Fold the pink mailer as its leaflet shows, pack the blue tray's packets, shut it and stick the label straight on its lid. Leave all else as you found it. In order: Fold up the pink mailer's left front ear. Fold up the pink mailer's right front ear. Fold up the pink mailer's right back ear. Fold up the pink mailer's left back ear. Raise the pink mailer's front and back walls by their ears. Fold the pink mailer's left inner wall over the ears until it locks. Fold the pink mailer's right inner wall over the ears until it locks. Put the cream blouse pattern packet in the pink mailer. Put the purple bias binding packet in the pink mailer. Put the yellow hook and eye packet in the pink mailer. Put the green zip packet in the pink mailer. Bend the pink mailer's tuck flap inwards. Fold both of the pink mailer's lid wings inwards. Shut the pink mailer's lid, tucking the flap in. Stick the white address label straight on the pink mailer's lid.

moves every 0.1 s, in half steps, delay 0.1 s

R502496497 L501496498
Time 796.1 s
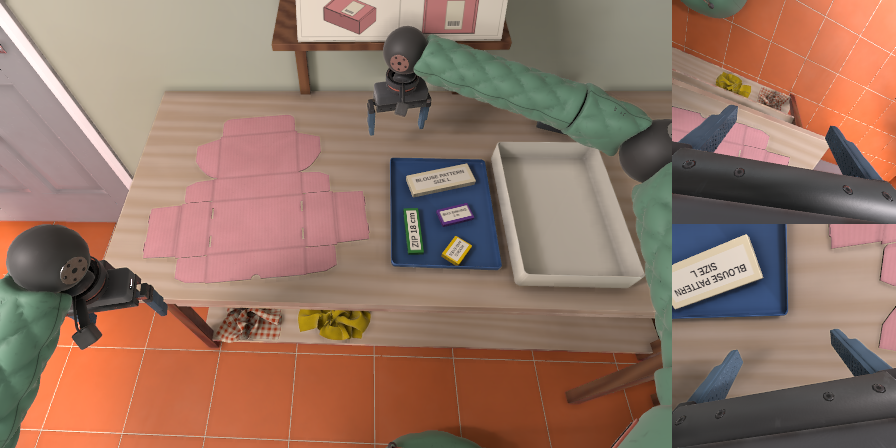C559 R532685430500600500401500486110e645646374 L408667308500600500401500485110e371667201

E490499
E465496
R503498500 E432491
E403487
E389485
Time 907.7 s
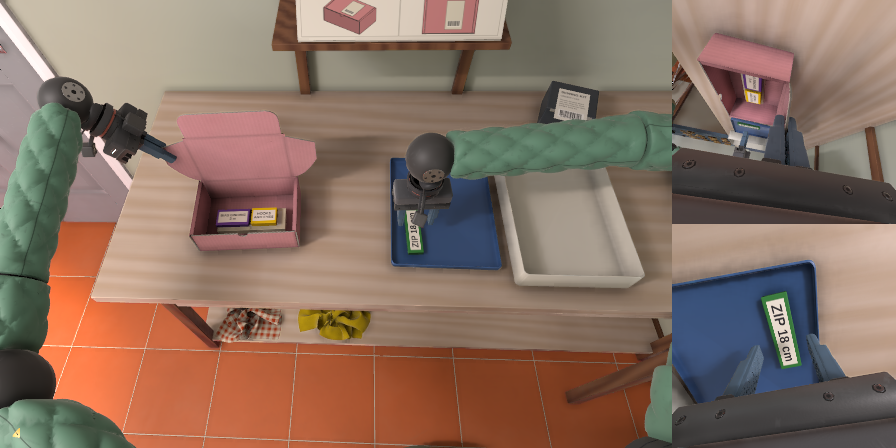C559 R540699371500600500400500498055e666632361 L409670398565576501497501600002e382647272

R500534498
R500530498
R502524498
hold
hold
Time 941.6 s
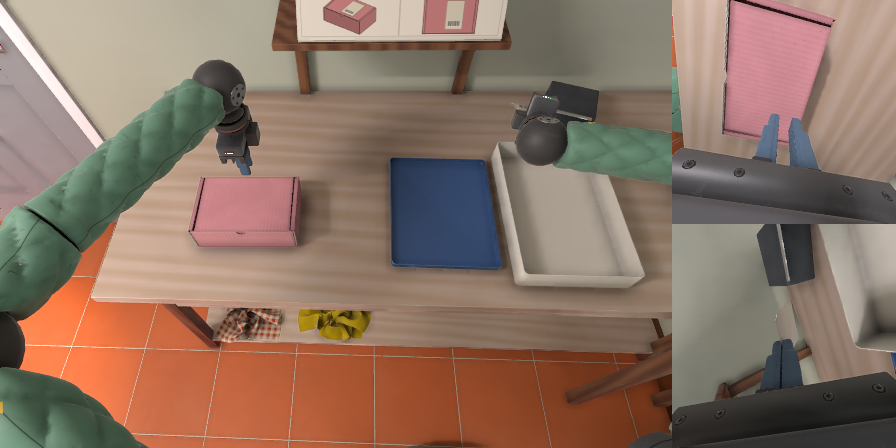C559 R605669426527546585485589457000e708632331 L449671390500600500502500600014e395609275

R402498458504494499500e426468557
R402496458502496498500e421470558
R404496460502496498500e422476556
R404496460504494499500e414478554
R404498459504494501500e410478551
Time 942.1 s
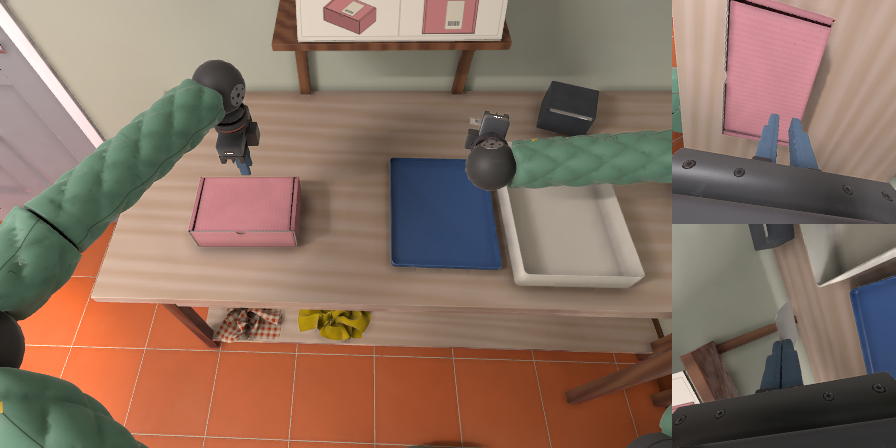C559 R578669416524542587488591459000e689624345 L449671390500600500502500600014e395609275

R404498459504494501500e407478549
R402496458
R402496460502496498500
R402498460504494499500e398490543
R404498460504494499500e397486537
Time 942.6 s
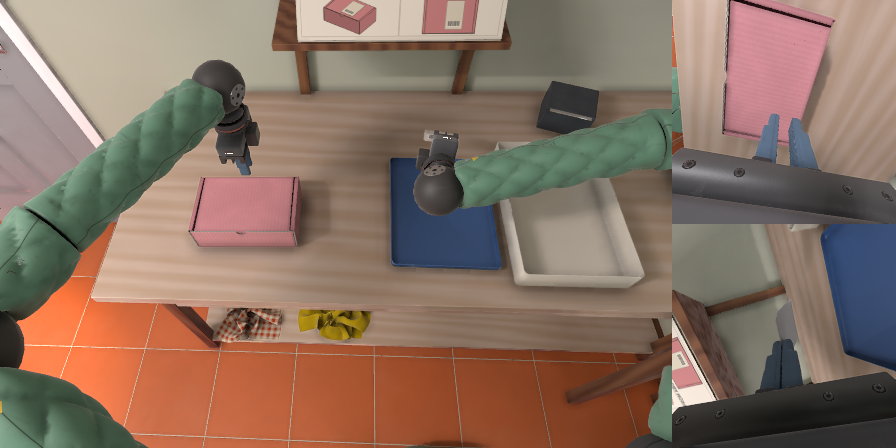C559 R551669405520539590490592462000e665618357 L449671390500600500502500600014e395609275

R404496459504494499500e396490532
R404496459504494501500e394496530
R406496461504496501500e393498526
R402498460504494499500e389500523
R402498458504494499500e386478510
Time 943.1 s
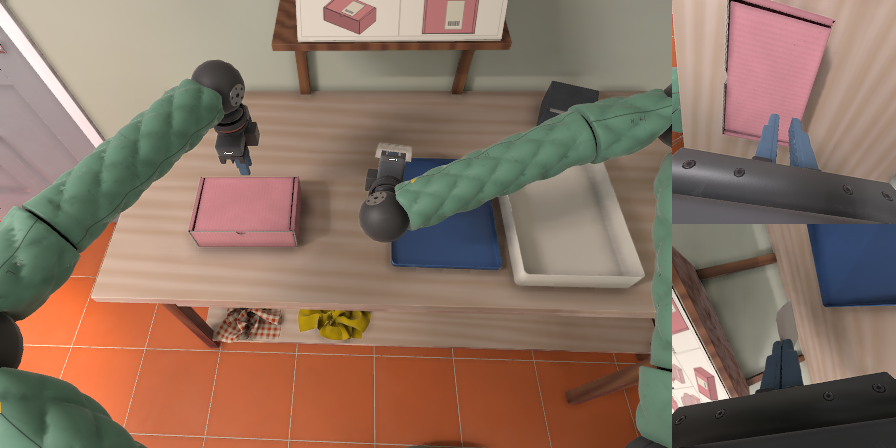C559 R524669394516536592492593465000e637613365 L449671390500600500502500600014e395609275

R406496459502494500500e381452493
R405496457504494501500e376438479
R408496459504496499500e383462483
R404496459502496498500e382468479
R407498463502494500500e385468471
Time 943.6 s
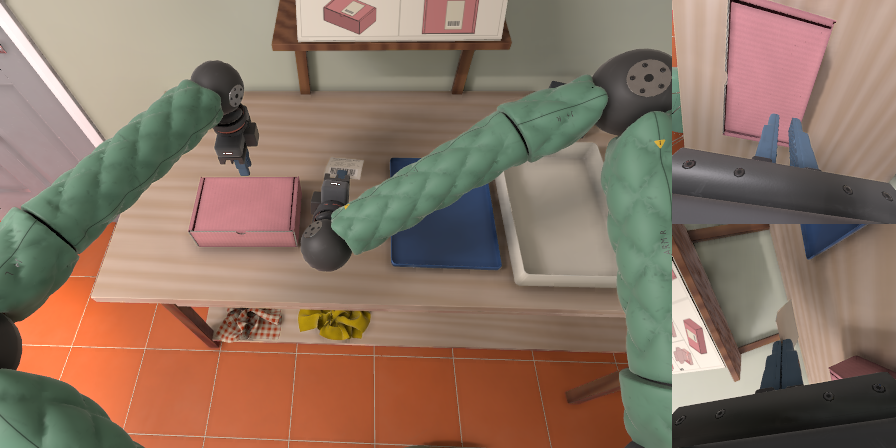C559 R497669383512532594495595468000e605601362 L449671390500600500501500600014e395609275

R407498463504494501500e394486477
R409500466504494499500e401512486
R408506471504494499500e404524489
R403514485504492499500e407530488
R403522495506490499500e411538488
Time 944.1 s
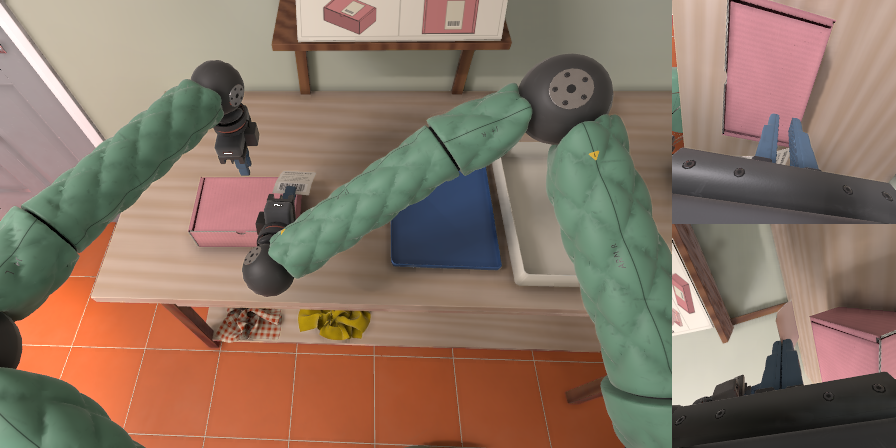C559 R471671375507529596497596471000e577597356 L449671390500600500502500600014e395609275

R412522501506492499500e421538488
R430516502504494501500e437532489
R449512502504494501500
R471506500
R488502500
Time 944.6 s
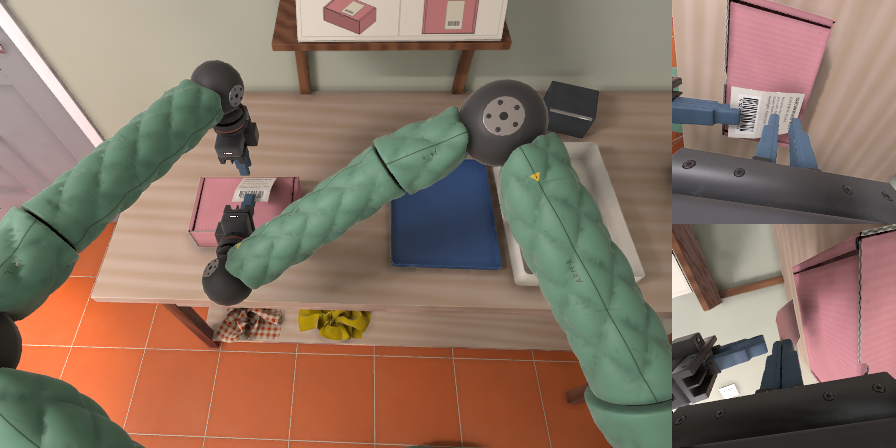C559 R451676375502524597500597476000e559603352 L449671390500600500502500600014e396609275

R498498500500498500500
hold
hold
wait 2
R504496499
R506496501 L506496499
